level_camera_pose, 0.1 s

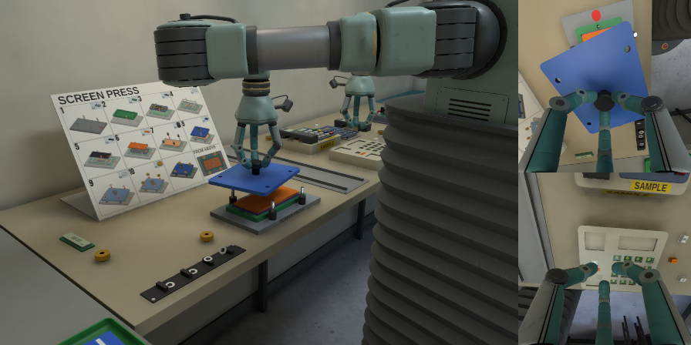R 306 309 1319, 0 100 0, 92 0 40, 25, tips 0 -20 147, 18 10 147, -18 10 146. L -5 303 923, 0 100 0, 92 0 -39, 25, tips 0 20 146, 18 -11 146, -19 -11 147. Base. Camera 1229, 0 34 94, 100 0 0
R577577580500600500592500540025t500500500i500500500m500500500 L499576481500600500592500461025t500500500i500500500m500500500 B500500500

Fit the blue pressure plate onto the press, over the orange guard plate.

Rt500501500i500499500 L505578484501600500582499443011t500484492i480512489m521514488
